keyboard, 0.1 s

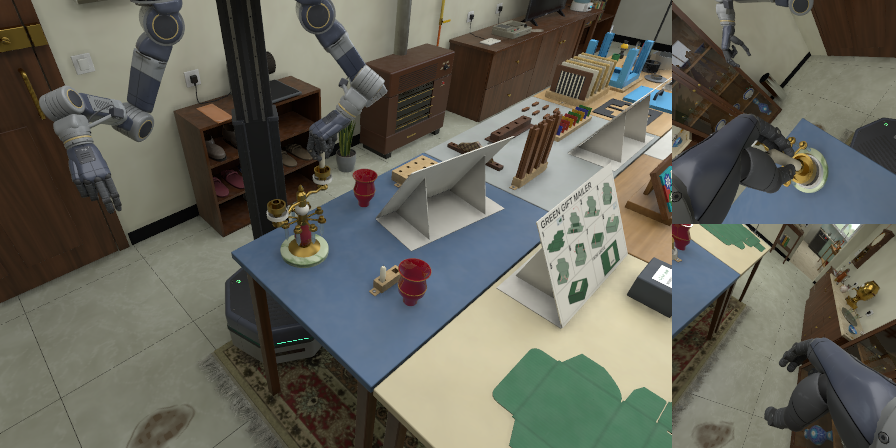R -548 610 857, 1 100 -1, 56 -1 -83, 60, tips 15 9 124, 24 84 125, 6 84 125, -10 40 66, -21 39 59. L -41 623 1096, -5 100 2, 94 4 34, 7, tips 15 -35 124, 24 -57 125, 5 -58 125, -10 -43 56, -22 -42 50. Base. Camera 917, 0 63 78, 100 0 0

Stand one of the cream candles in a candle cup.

L> f1 x7
